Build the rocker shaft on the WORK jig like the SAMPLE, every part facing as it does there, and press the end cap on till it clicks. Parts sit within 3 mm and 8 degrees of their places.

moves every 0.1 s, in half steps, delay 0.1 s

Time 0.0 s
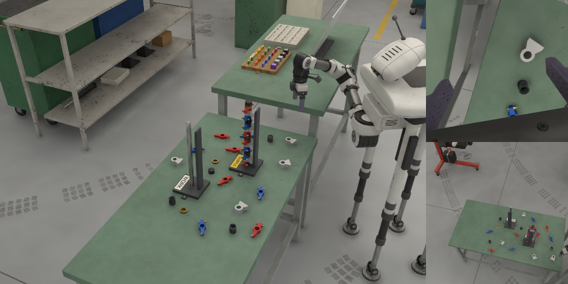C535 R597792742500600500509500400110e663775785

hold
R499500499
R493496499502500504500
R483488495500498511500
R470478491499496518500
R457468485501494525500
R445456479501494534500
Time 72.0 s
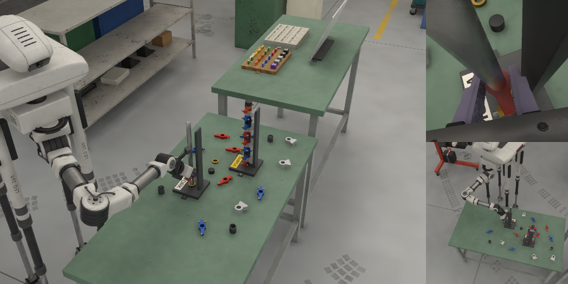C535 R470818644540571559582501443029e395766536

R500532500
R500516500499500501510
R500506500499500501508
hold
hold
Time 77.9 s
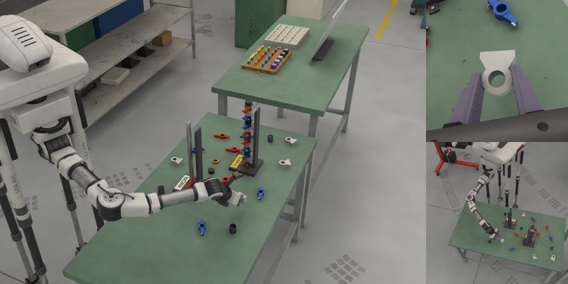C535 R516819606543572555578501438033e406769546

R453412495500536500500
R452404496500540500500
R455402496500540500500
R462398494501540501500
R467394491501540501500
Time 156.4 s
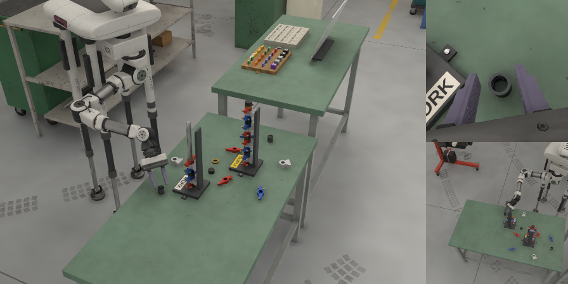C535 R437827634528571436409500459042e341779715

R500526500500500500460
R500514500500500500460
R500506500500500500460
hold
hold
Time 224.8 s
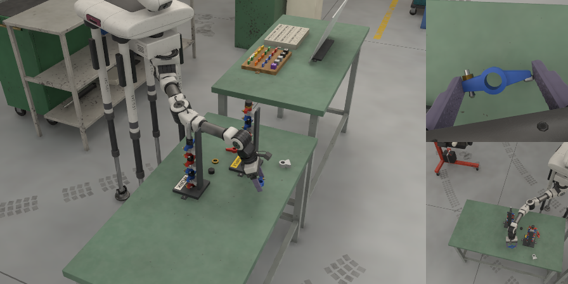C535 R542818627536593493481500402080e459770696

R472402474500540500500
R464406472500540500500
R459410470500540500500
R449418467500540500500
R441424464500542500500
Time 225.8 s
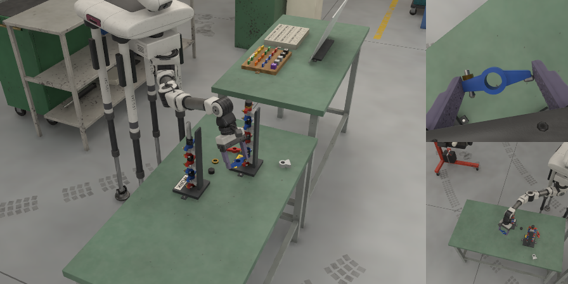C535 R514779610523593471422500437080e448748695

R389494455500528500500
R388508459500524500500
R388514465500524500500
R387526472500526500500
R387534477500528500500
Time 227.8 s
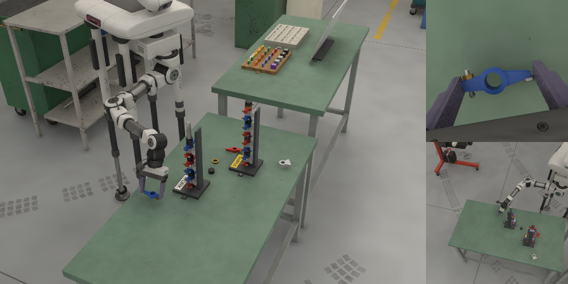C535 R427828620484593467410500543080e382773711

R499540501500500500519
R500520500
R500508500
hold
hold
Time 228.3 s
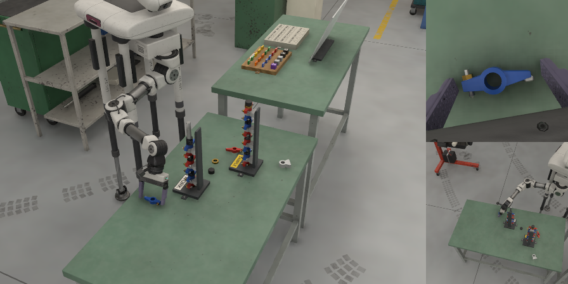C535 R427835621484593467410499543099e382777712

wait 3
R500482500
R500466500500500500460
R500448500500500500460
R500444500500498500460
R501454501500490500500
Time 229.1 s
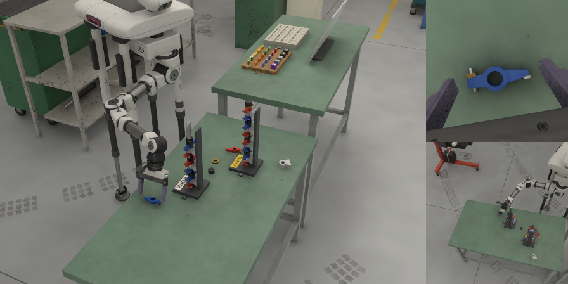C535 R427829620484593467410500543099e382774712

R502472504503482500460
R502490504503472500468
R504496501501466499500
R504500501501462499500
R504500501501460499500
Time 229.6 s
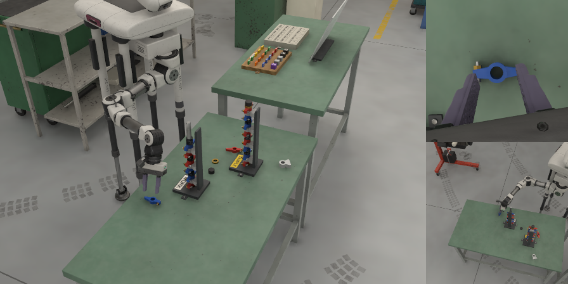C535 R428822621490593466404499526044e379771713

R504500498500460500500
R501500496500460500500
R503502494500458500500
R503502494500458500500
R504500493500458500500
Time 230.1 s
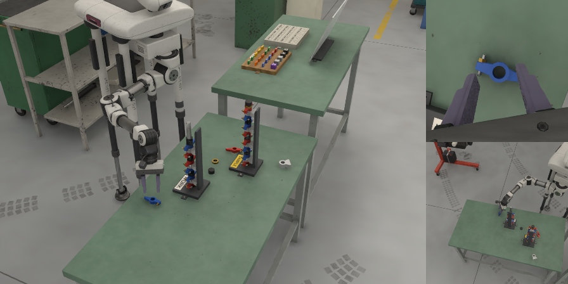C535 R428822620503594465400500492044e376772716

R502500491499460499500
R501500490497460497500
R500500494496460499500
R498496496494458497500
R498496496491460495500
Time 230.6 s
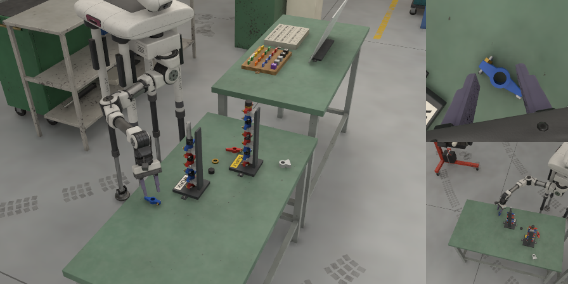C535 R429822619516593467410500457044e376774717

R497496497490460493500
R497496500488462492500
R497494503488462489500
R496496504488462486500
R496494504487462485500
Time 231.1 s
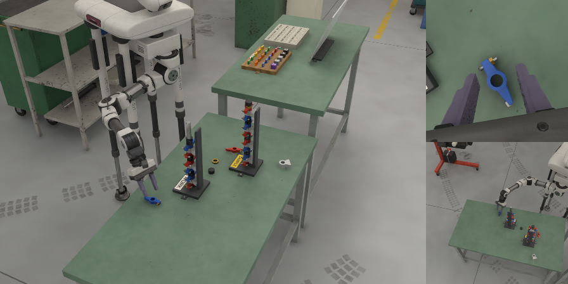C535 R428821618533589468429500429044e373778720

R495494506488464483500
R493492507489466482500
R492494509488468481500
R493496510489470482500
R498502509492474482500
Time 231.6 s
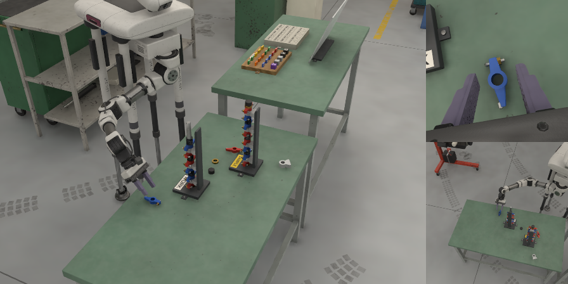C535 R427820620555579472454501411044e372786723

R504520504495480487500
R511538500495486490500
R515540498
R514532497500498497500
R508518497
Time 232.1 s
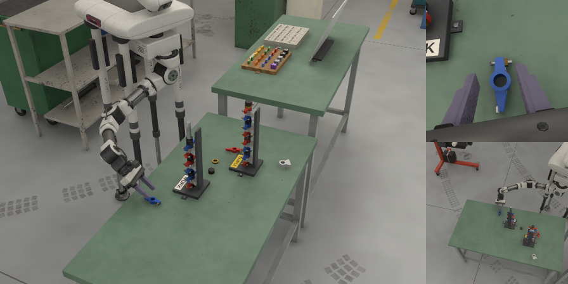C535 R428825621567571478469500405044e375792722

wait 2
R500500500
hold
R503504500500498500500
R506508500500496500500
R507516498500494500500
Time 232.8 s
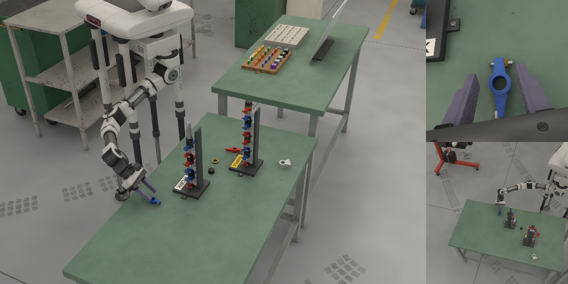C535 R430828620567571479469500405044e376793722

R504520498
R501522499500498500500
R500520500
R500516500500500500460
R500510500500500500460
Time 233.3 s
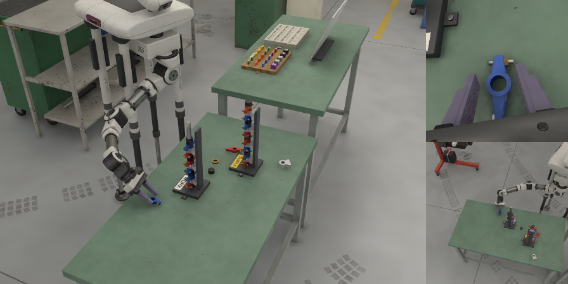C535 R431832620568571481472501404044e378795721

R500504500500500500460
hold
R500500500500500500462
hold
hold
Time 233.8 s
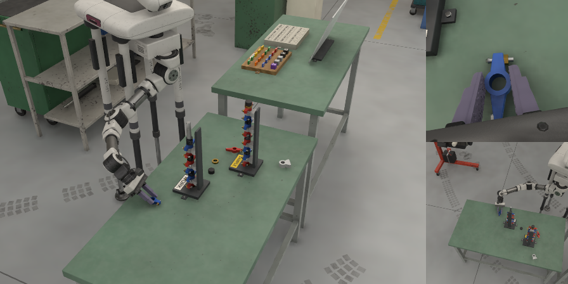C535 R431833620568571481472501404029e378795721

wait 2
R500484500
R500464500
R501438499500502500500
R504422496500506500500
R512414490500518500500
R519412482500528500500
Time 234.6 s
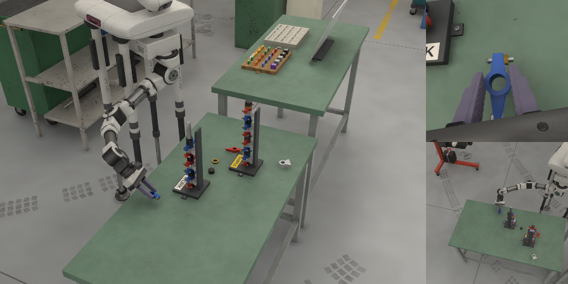C535 R431823620567571479470501405029e377791720

R525410476500536500500
R524406474500540500500
R526406475500542500500e491454498
R526406475499542499500
R527406476499542499500
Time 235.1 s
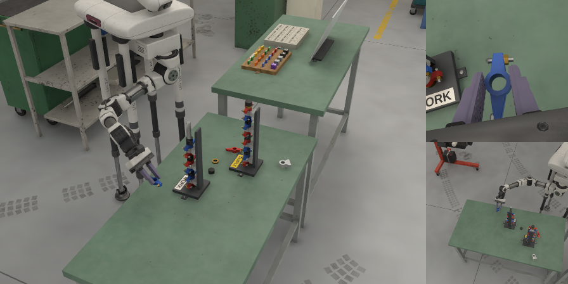C535 R436801614557572460443500418029e373780720

R523408478500542500500
R522410482500542500500
R521412484500542500500
R521416495500542500500
R519422509500542500500
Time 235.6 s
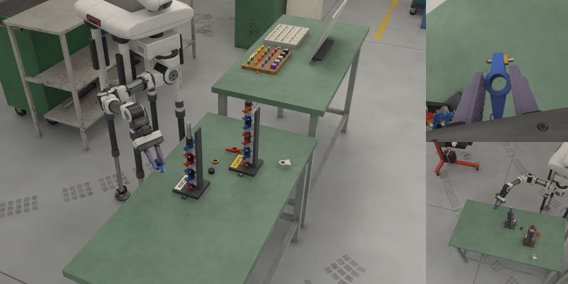C535 R442778609539571442417500444029e375763717

R517430532499542499500
R519434547499542499500
R521438560500542500500
R522440567503542500500
R523444573501542499500
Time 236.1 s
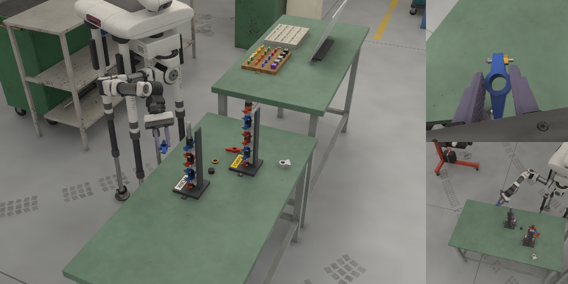C535 R447760617516571431403499477029e376745718

R523444576500542500500
R523446578500542500500
R526448578500540500500e538454491
R534460567501534499500e546478474
R544474549503528500500e554482468
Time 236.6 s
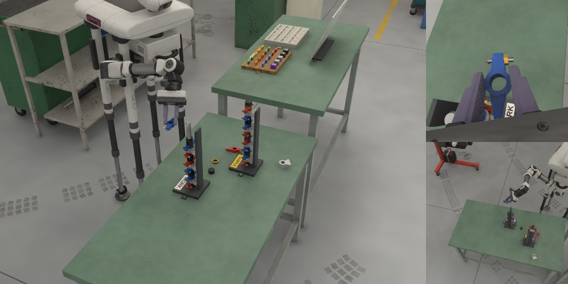C535 R452746636491570430401500513029e382729719

R558492523501520501500
R563504506500512500500
R555510494
R539510493
R521506495
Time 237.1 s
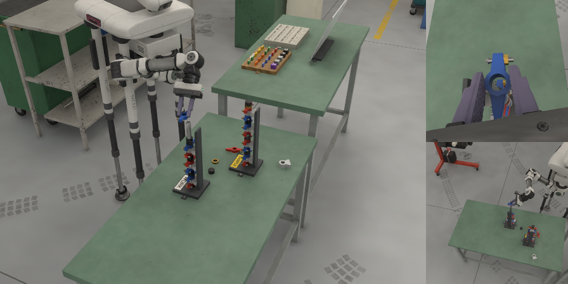C535 R465744641480571432404499528029e396725712

hold
hold
hold
hold
R500504497500504500500
R500510492500506500500
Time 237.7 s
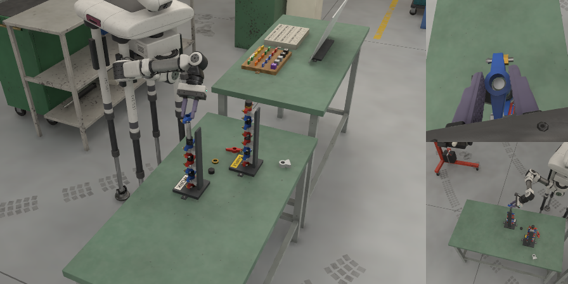C535 R468744641480571432404500528029e398726711

R501512493
R500512497
R500514500
R500518500
R500530500
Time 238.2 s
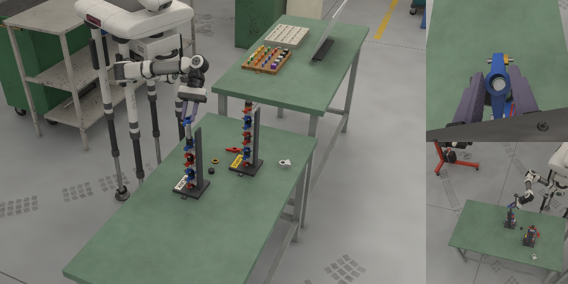C535 R468747640479571433405500530029e399727710

R500544500
R500560500
R500566500
R500556500
R500540500
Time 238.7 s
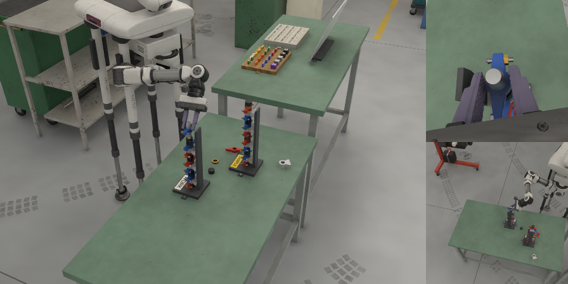C535 R468759640479571433405500530029e397732709

R500524500
R500514500501500501510
R500504500500500500508
R500502500
R500502500500500500500
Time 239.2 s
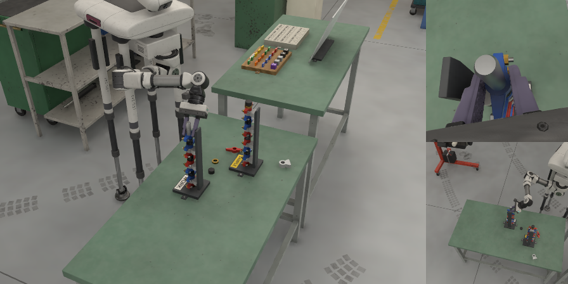C535 R468766640478571433405499530029e396734708

hold
hold
hold
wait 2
R500484503
R502472510
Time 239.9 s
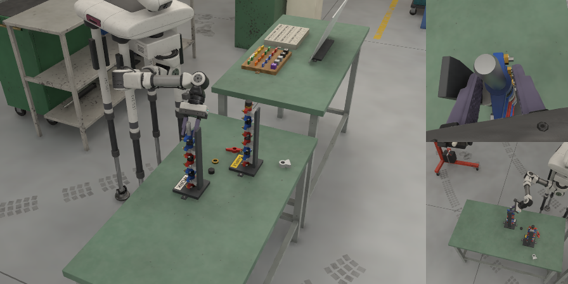C535 R468766640478571433405499530037e396734708

R508468527
R516478547500500500528
R525486567
R531494581500496500500
R541506582499486501500
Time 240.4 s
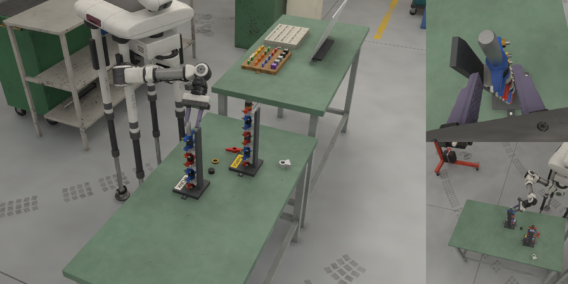C535 R472760650479571433405500530037e397731709

R551522577497476500500
R565534577496470502500
R574540579496466502500
R580542582497464500500
R579544579497462500500
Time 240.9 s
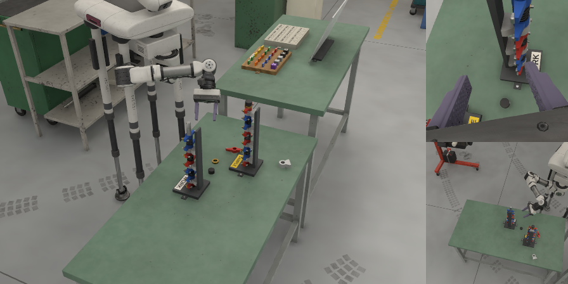C535 R487766670494568427400499507065e400731707

R582546576497464500500
R586548574499466499500
R588550570499470499500
R589550566500472500500
R591552560500474500500
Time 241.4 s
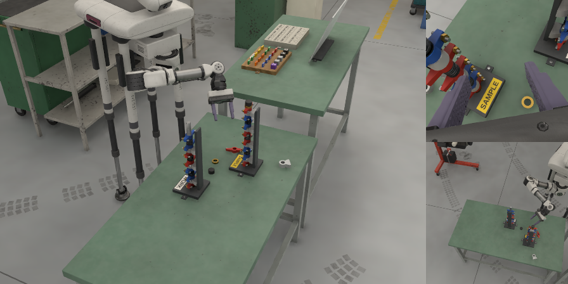C535 R508778689516567427402500478065e412734702

R594554557503476500500
R594558549503482500500
R595558539504486501500
R594556527
R593556515504496501500
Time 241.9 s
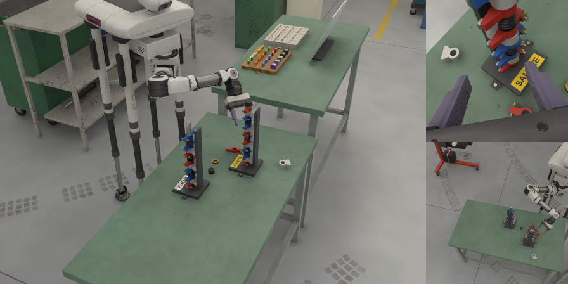C535 R532792701527568432407499462065e436739697

R589554501504500501500
R587554488503506500500
R587552474503512500500
R589554463503518500500
R587550447503524500500
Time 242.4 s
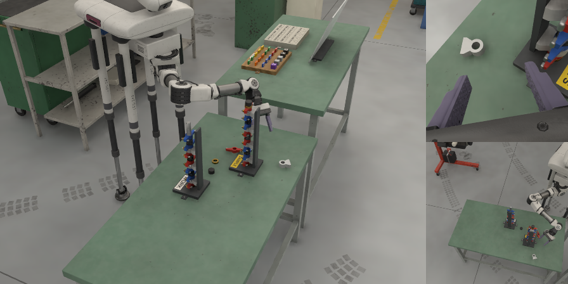C535 R554806699523570433406499467065e459748698

R582548437501526499500
R572544431500528500500
R560542430500526500500
R543544439500520500500
R524548451500512497500
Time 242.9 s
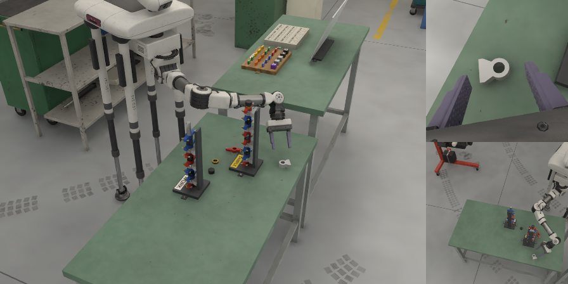C535 R573818684507571430401498489065e480758705

R510544466500506497500
R503532476
R502518489
hold
hold
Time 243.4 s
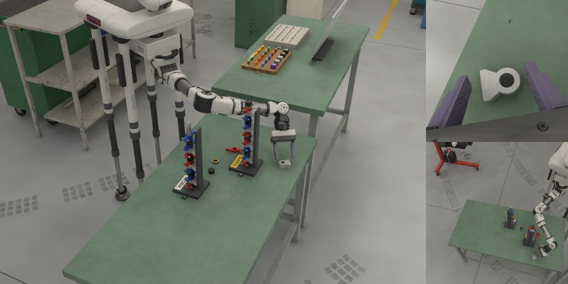C535 R575827678505571430400499492065e485764707

hold
hold
R498508496
R500516492
R500526492
R501528496
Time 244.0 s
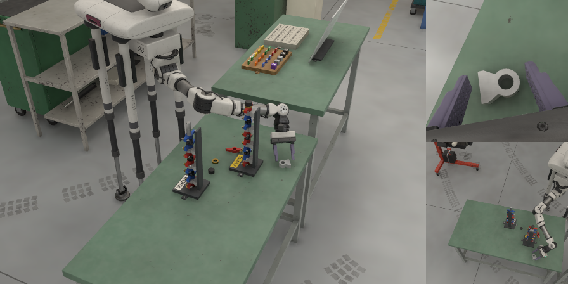C535 R575828677505571430400499493065e485765707

R500526500
R500518500500498500460
R500510500500498500460
R500506500500500500460
hold
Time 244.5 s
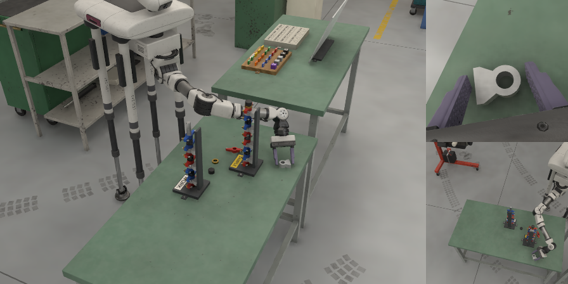C535 R575833676506571430400499492065e485768707

R500502500500500500460
R500500500500500500490
R500500500500500500490
R500500500500500500490
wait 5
R500484500
R500468500
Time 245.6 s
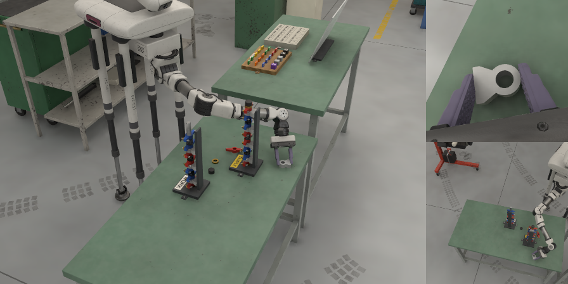C535 R575834677505571430400499492050e485768707

R499450501
R496446504
R493454510
R491470519
R483488536499498501500
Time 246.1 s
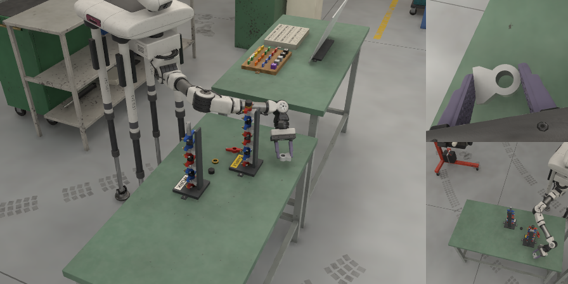C535 R574823677505571430400500492050e483763706

R474496552500496500500
R462500571500494500500
R454502585
R451502588
R454502582
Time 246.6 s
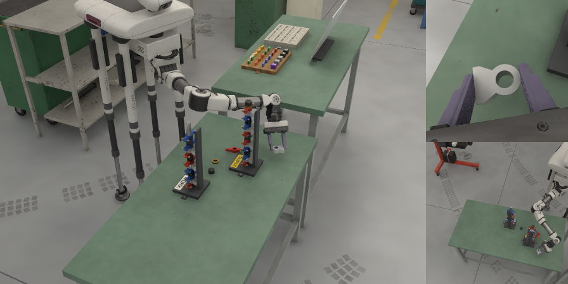C535 R567821692508571430401500488050e479760704

R460502569501504501500
R470502556501506501500e509488505
R483510539501506501500e517482511
R490522523499506501500e516488509
R496538510e513508507
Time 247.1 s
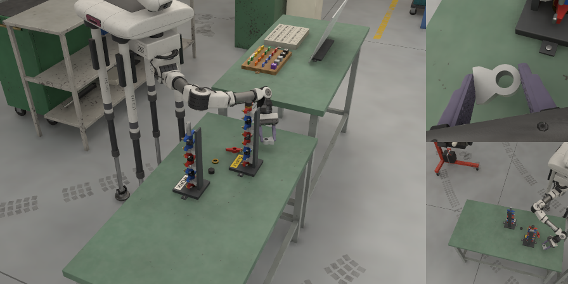C535 R558822708506571430400499491050e479758704

R499550504e512524505
R500548500e504524501
R500536500501500499515
R500520500
hold
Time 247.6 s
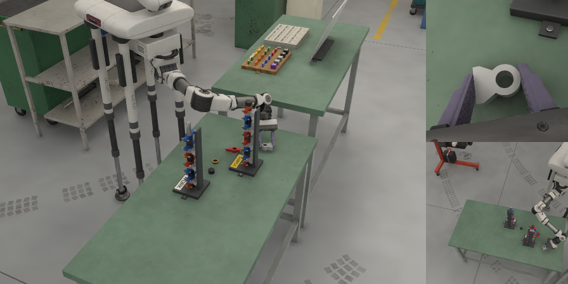C535 R557832709504571429400499493050e482762705

hold
hold
hold
R500484500
R500466500500500500483
R500448500500498500500
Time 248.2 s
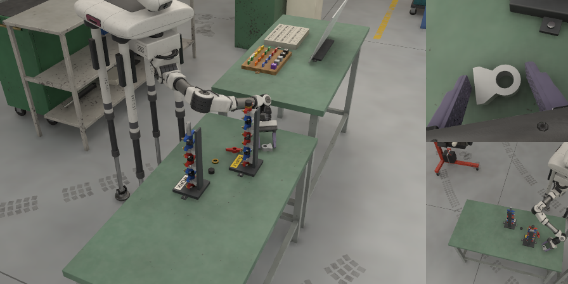C535 R557832709505571430400499493065e481763705

R497444500500496500500
R496452499501490501500
R493466499504484501500
R492480500507474501500
R490486502507468501500
